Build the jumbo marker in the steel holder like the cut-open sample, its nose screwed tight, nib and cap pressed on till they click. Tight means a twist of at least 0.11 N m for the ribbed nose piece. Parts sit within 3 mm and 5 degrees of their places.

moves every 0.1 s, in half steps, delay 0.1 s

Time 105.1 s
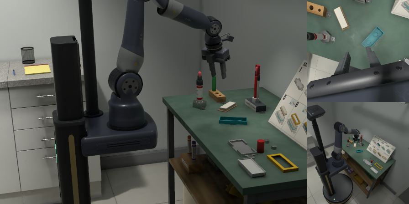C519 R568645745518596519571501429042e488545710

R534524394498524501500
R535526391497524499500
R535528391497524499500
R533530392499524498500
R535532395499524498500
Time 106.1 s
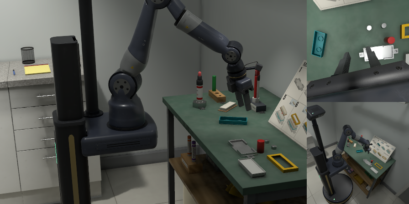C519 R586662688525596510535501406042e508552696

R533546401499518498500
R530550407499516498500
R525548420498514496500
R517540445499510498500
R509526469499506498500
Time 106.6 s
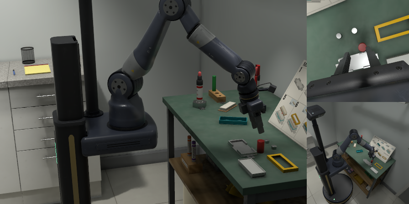C519 R594675666527596507522501402042e520561685

R504512485
hold
R498500501
hold
R500504504
R502514508502500499500
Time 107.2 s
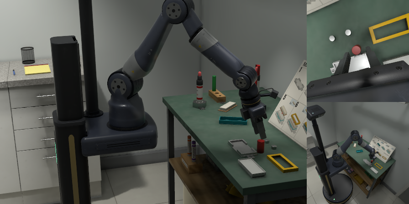C519 R594676664528596506521500402042e521562683

R503528510
R502536508
R500536504499500498500
R498534501
R497524499
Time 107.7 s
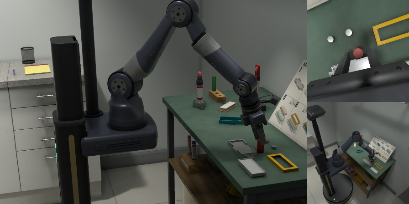C519 R595685666529596506521500402042e526566682

hold
R498502501
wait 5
R498498501
hold
hold
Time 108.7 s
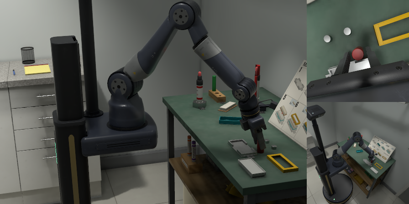C519 R595687666529595506521500402042e527567682

R498498501500500500460
R498498501500500500460
R500498500500500500463
hold
hold
R496486504
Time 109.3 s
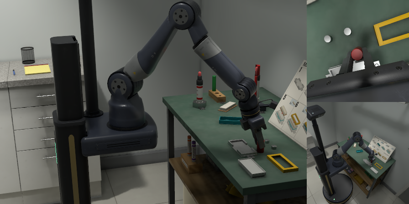C519 R595687666529596506521500402026e527567682

R493468512500498500500
R486458538502496499500
R475458571502496499500
R467460590501494497500
R467460595501492497500
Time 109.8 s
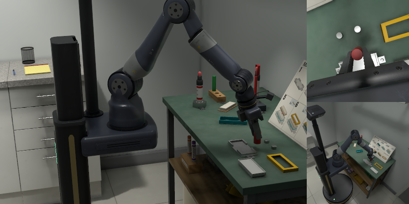C519 R591678677529595508523501403026e518558690

R467462595502492499500
R466462597504492498500
R466462597504490498500
R467464595503490496500
R467464595503490496500
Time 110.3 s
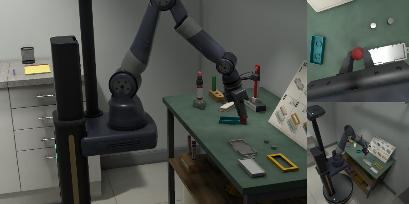C519 R582668703531594511531501405026e505550702

R466464597503490496500
R466466597504490498500
R464466598504490498500
R466466597503490496500
R466468597503490496500
